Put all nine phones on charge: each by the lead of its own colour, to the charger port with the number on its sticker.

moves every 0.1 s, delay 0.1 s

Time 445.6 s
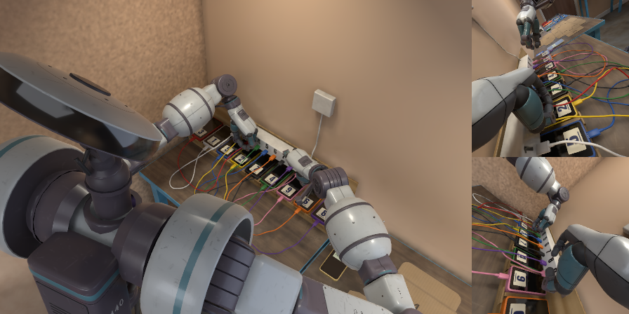C547 R549757475505588546453461579018t524531634i525585635m509554593e587722320 L506771519500600496422502563000t524452634i528435637m509445579e409728465

hold
L503499503
hold
hold
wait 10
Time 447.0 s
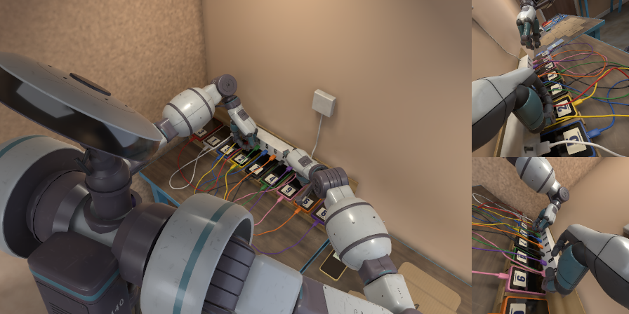C547 R549757475505588546453461579018t524531634i525585635m509554593e587722320 L506771519500600496422502563000t524452634i528435637m509445579e409728465

hold
hold
hold
hold
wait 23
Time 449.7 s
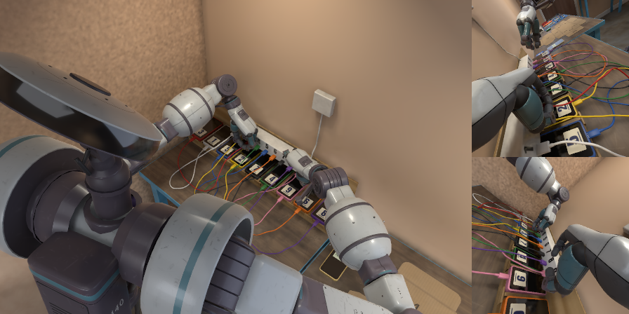C547 R549757475505588546453461579018t524531634i525585635m509554593e587722320 L506771519500600496422502563000t524452634i528435637m509445579e409728465

hold
hold
hold
hold
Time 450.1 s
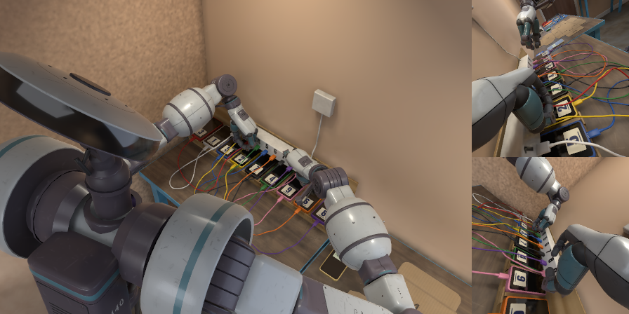C547 R549757475505588546453461579018t524531634i525585635m509554593e587722320 L506771519500600496422502563000t524452634i528435637m509445579e409728465

L500499501
L498499499499500500500
L498500498496499499500
L499500498493498498500t502487493i503512492m500499499
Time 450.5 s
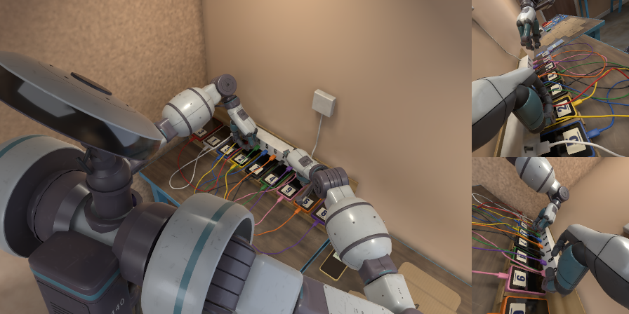C547 R549757475505589546453461579018t524531634i525585635m509554593e587722320 L505771518500600495422503563000t524452634i528435637m509445579e408728465

L500499499493497497500t501491495i502509494
L500499500493497497500t502492496i502508495
hold
hold
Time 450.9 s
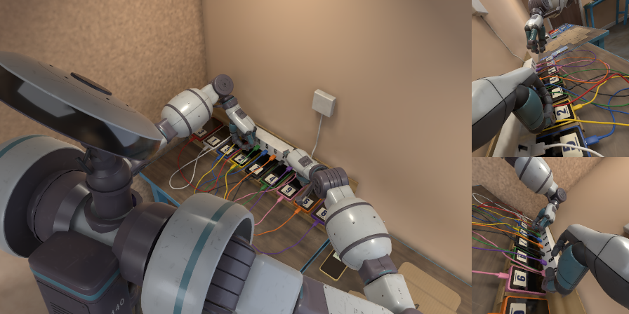C547 R549757475505589546453461579018t524531634i525585635m509554593e587722320 L505771517504599485420513559000t524452634i528435637m509444578e409728465

hold
hold
L494496494
L487492487
L479484483500497498500
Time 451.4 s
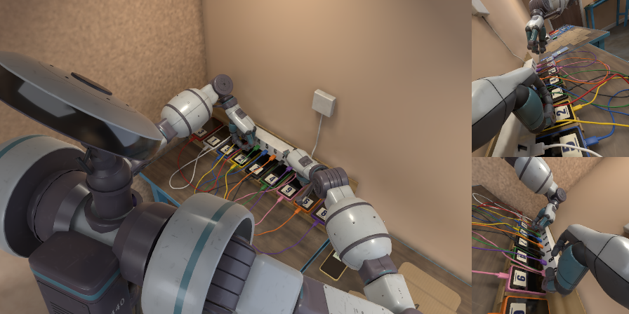C547 R549757475505589546453461579018t524531634i525585635m509554593e587722320 L505770516504599484420513559000t524452634i528435637m509444578e408729464

L476478482499493496500t501490495i501510494m500501501
L476482485499488494500t502489494i502511493
L481491488499484492500t502487493i502513492
L485497491499483491500t502486493i500513491
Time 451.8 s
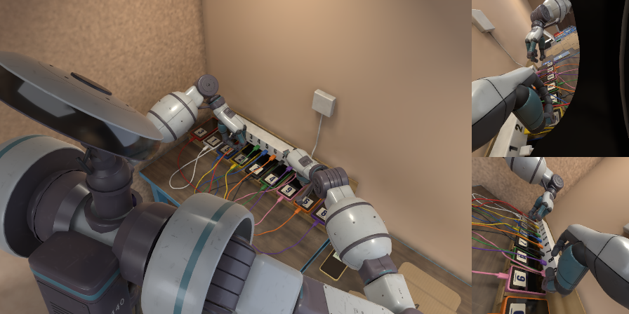C547 R549757475505588546453461579018t524531634i525585635m509554593e587722320 L496763510511598486415517551000t524452634i530435636m509444579e393737458

L487498492499483491500t501485492i497513491
L487500493499483491500t503484491i500515489
L487501492499482491500
L488501492499482490500t504484491
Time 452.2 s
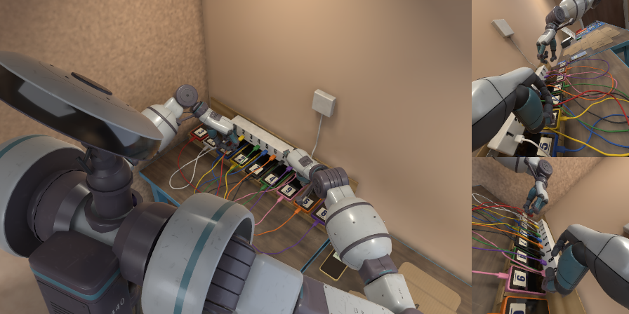C547 R549757475505589546453461579018t524531634i525585635m509554593e587722320 L490762506526596489408528528000t522451634i529436636m509445579e380748446

L488501492499483490500
L487502493499483491500
L487502493500482492500
L486503492500482492500
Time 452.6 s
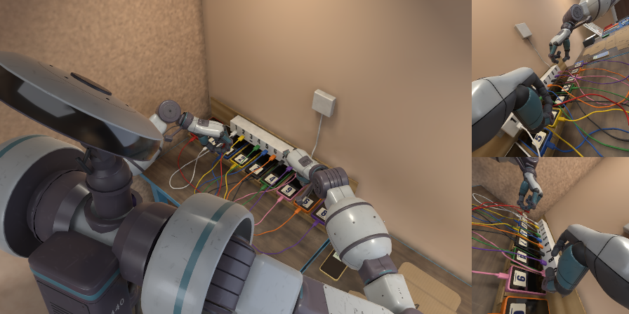C547 R549757475505589546453461579018t524531634i525585635m509554593e587722320 L485762504541591496409541503000t522451634i528436636m509445579e370757430

L485503492499482492500e490519453
L483504492499482493500e493517451
L482505492499482494500e494515451
L477506493498481496500e494512452
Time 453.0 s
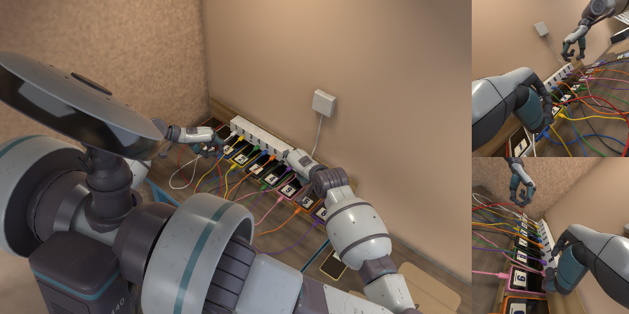C547 R549757475505589546453461579018t524531634i525585635m509554593e587722320 L479763501550586507416550479000t522451634i528436636m509445579e365764410

L472509494496481498500e495510453
L464512496495483502500e494506460
L458516498493484505500
L453519501492485508500
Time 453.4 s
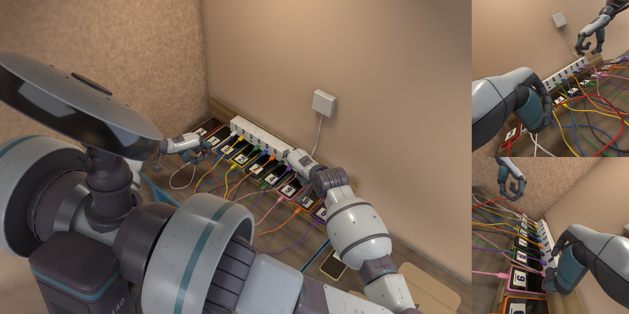C547 R549757475505588546453461579018t524531634i525585635m509554593e587722320 L467766499549586516427551455000t522451634i528436636m509445579e363768391

L451520502491487510500
L450520503490488511500e488497490
L450521503489488512500e490498492
L451520503490488512500e489497495
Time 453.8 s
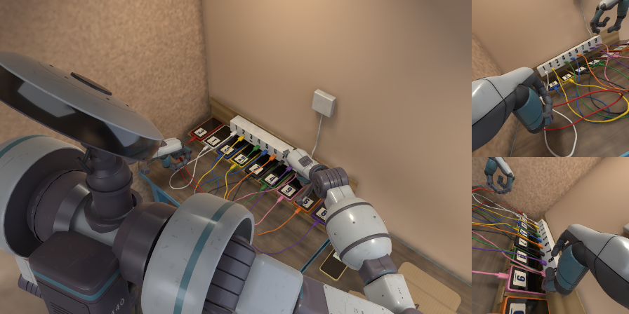C547 R549757475505588546453461579018t524531634i525585635m509554593e587722320 L445775499535593513432535435000t522451634i528436636m509445579e357768383

L453520502491489511500e488497496
L464521502493491508500
L477523502495494506500
L490521501
